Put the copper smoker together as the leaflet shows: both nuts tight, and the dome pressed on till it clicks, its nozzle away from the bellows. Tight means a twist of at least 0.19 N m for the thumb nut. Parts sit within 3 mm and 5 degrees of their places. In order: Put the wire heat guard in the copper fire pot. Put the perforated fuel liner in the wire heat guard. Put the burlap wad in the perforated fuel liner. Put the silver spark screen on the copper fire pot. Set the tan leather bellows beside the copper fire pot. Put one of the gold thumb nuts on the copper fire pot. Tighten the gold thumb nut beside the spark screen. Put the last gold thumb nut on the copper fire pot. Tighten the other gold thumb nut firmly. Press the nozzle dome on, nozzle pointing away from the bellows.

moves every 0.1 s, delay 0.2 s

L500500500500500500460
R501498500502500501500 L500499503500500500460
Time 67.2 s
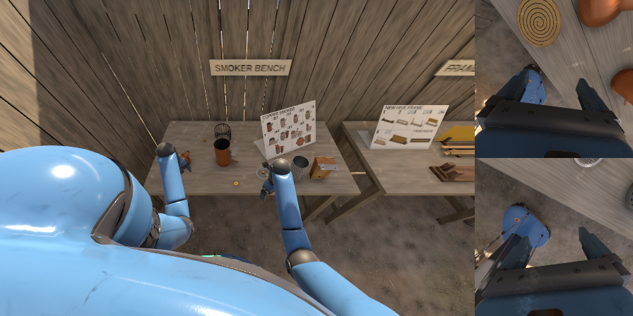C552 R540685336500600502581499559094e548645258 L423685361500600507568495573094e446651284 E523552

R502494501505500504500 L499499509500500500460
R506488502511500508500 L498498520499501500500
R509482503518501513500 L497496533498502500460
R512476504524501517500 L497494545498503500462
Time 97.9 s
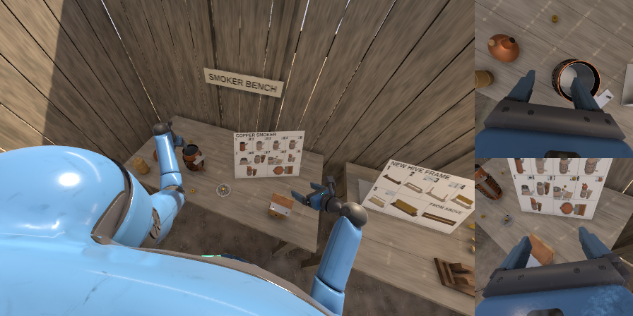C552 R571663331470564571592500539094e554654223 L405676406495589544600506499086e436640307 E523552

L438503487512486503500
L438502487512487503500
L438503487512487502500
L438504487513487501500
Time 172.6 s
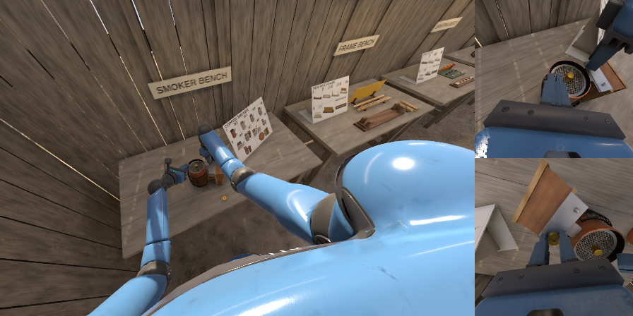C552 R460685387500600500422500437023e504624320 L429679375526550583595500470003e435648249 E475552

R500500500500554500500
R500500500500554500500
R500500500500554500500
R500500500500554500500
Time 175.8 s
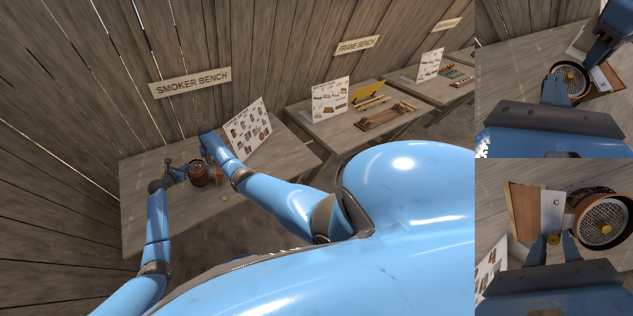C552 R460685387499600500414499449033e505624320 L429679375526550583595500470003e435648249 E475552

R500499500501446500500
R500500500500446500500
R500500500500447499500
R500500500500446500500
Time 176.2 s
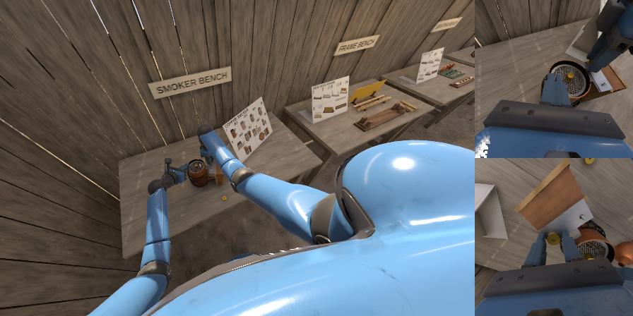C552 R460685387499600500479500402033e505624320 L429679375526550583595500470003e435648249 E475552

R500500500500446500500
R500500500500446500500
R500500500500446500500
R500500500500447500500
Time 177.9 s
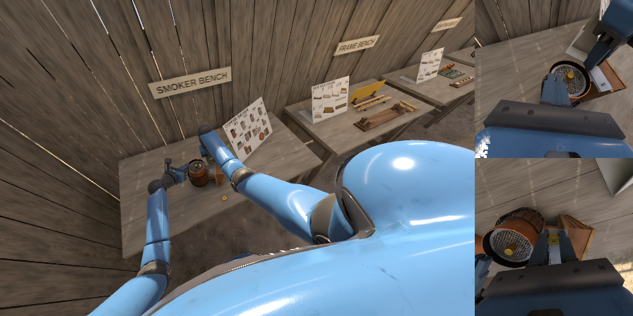C552 R460685387500600500594500534023e505624320 L429679375526550583595500470003e435648249 E475552

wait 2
R500500500500523500500
R500500500500546500500
R500500500500553500500
R500500500500554500500
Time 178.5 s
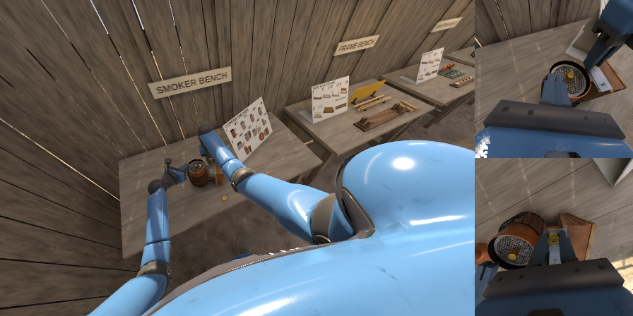C552 R460685387500600500600500501023e505624320 L429679375526550583595500470003e435648249 E475552

R500500500500554500500
R499500500500554500500
R499500500500554500500
R499500500500554500500
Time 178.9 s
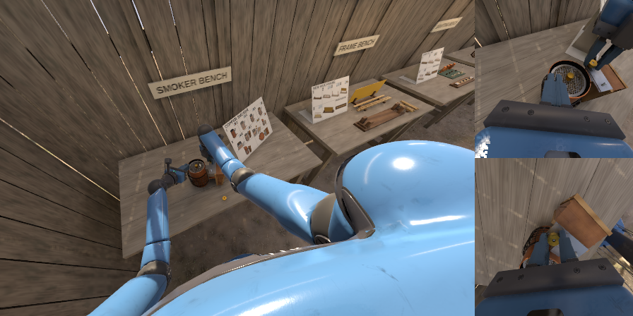C552 R460685387500600500569500427023e504624320 L429679375526550583595500470003e435648249 E475552

R499500500500554501500
R499500500500554501500
R499500500500554500500
R499500500500554500500
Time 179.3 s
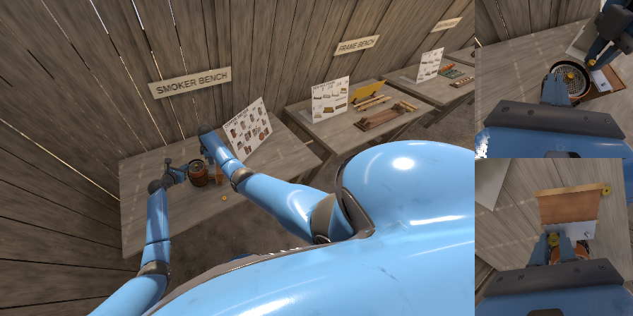C552 R460685387500600500493500400023e504624320 L429679375526550583595500470003e435648249 E475552

R499500500500553501500
R499500500500553501500
R499500500500554501500
R499500501500554501500
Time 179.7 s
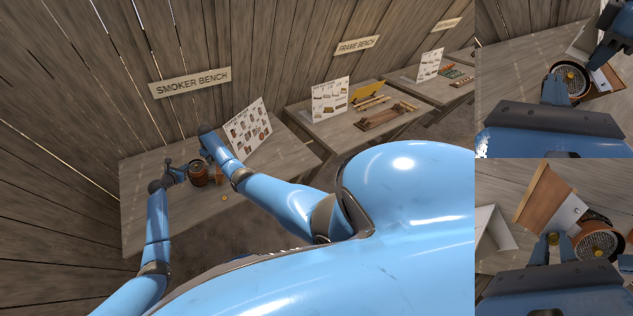C552 R460685387500600500422500437023e504624320 L429679375526550583595500470003e435648249 E475552

R499500501500554501500
R500500501500554501500
R500500501500554501500
R500500501500554501500
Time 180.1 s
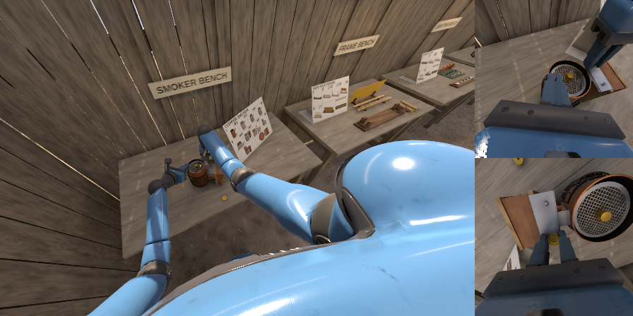C552 R460685387500600500401500514023e504624320 L429679375526550583595500470003e435648249 E475552

R500500500500554501500
R500500500500554501500
R500500500500554500500
R500500500500554500500
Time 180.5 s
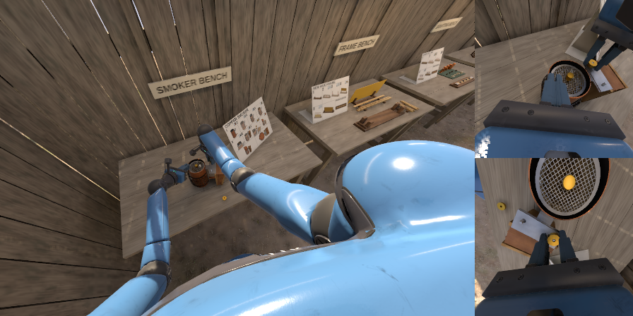C552 R460685387500600500443500582023e504624320 L429679375526550583595500470003e435648249 E475552

R500500500500554500500
R500500500500554500500
R500500500500554500500
R500500500500550500515
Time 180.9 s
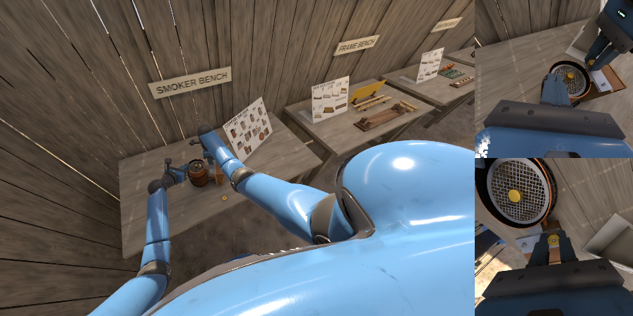C552 R460685387500600500522500598023e504624320 L429679375526550583595500470003e435648249 E475552

R500500500500531500510
hold
hold
R500500500500496500500
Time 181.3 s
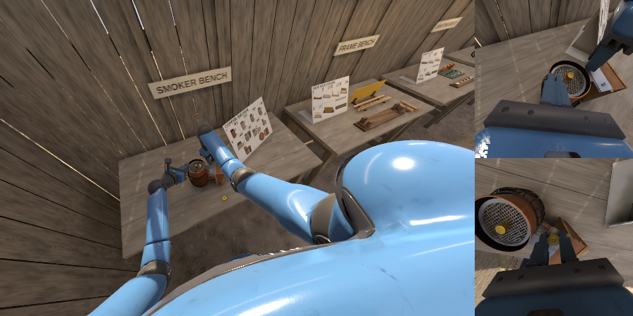C552 R460685387500600500564500576038e504624320 L429679375526550583595500470003e435648249 E475552

R500500500500478500500
R500500500500458500500
R500500500500448500500
R500500500500446500500
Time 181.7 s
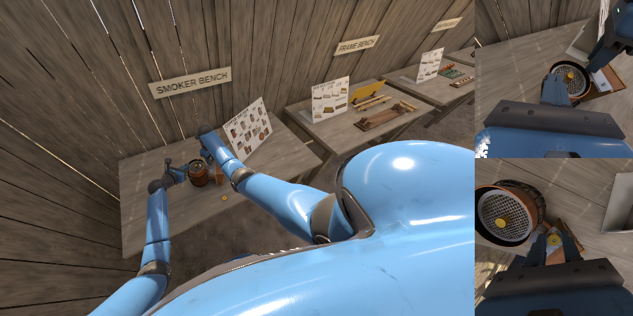C552 R460685387500600500536500593033e504624320 L429679375526550583595500470003e435648249 E475552

R500500500500447500500
R500500500500447500500
R500500500500447500500
R500499500500447500500
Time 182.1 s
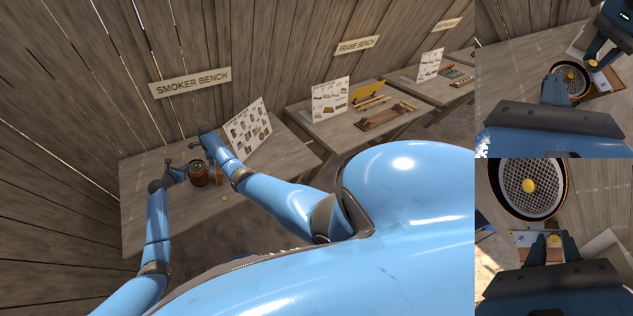C552 R460685387500600500457500590033e504624320 L429679375526550583595500470003e435648249 E475552

R500499500500446500500
R500500500500447500500
R500500500500447500500
R500500500500447500500
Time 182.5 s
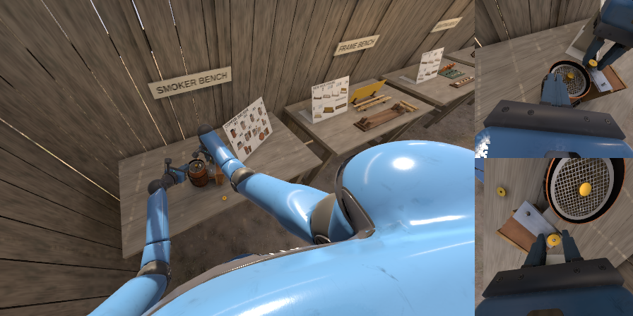C552 R460685387500600500405500530033e505624320 L429679375526550583595500470003e435648249 E475552

R500500500500447500500
R500500500500446500500
R500500501500446500500
R500500501500447500500
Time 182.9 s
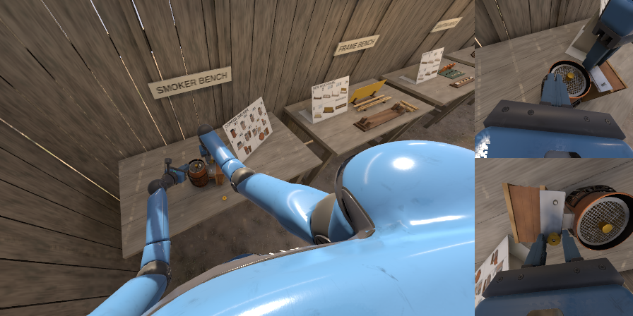C552 R460685387500600500413500451033e505624320 L429679375526550583595500470003e435648249 E475552

R500499500501447500500
R500499500501451500500
R500500500500469500500
hold
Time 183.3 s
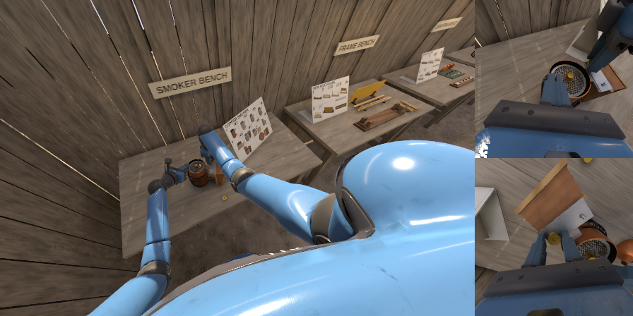C552 R460685387499600500473500404033e505624320 L429679375526550583595500470003e435648249 E475552

hold
R500500500500500500467
hold
hold
hold
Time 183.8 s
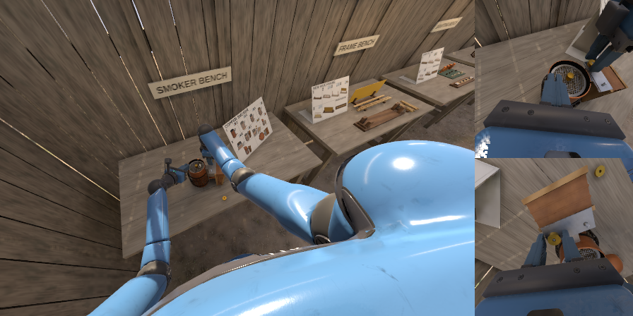C552 R460685387499600500483500402033e505624320 L429679375526550583595500470003e435648249 E475552

hold
hold
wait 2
R500500500500514499500
R500500500500529500500 L500503500
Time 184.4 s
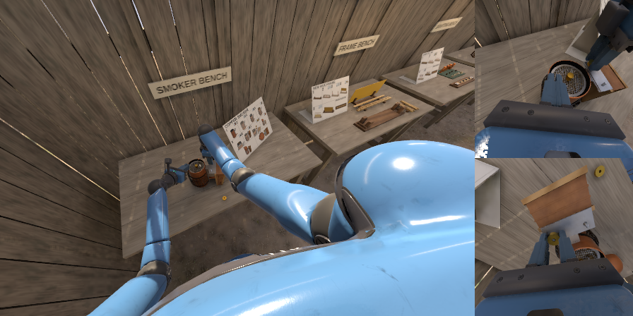C552 R460685387499600500483500402023e505624320 L429679375526550583595500470003e435648249 E475552

R500500500500541500500
R500500500500550500500
R500500500500554500500 L500503499
R499500500500555500500
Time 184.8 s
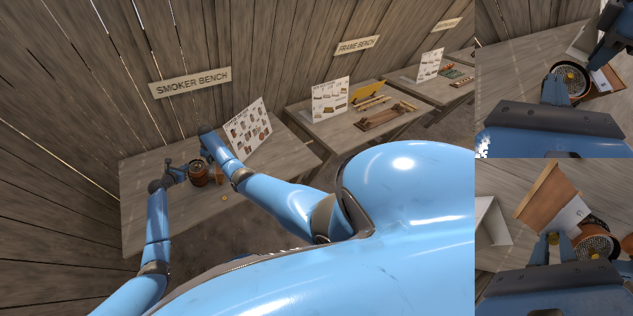C552 R460685387500600500431500428023e505624320 L429679375526550583595500470003e435648249 E475552

R499500500500555500500
R500500500500555500500
R500500500500555500500
R500500500500553500500
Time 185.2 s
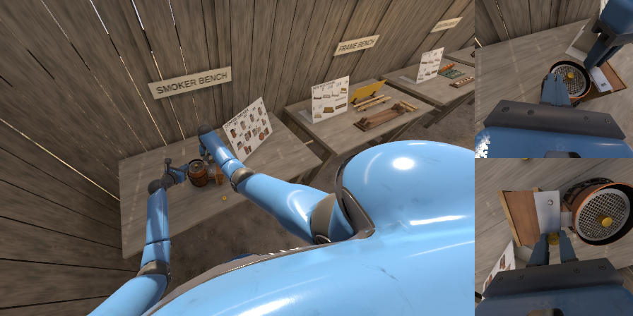C552 R460685387500600500400500504023e504624320 L429679375526549583595500470003e435648249 E475552

R500500500500546501500
R500500500500538501500
R500500500500530500500
R499500500500525500500
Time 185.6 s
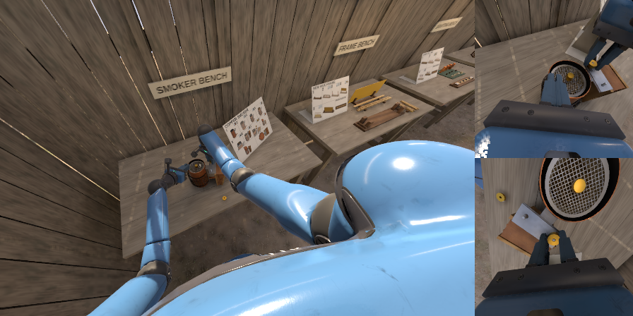C552 R460685387500600500426500567023e504624320 L429679375526549583595500470003e435648249 E475552

R499500500500521500500
R499500500500519500500
R500500500500518500500
R500500500500517501500
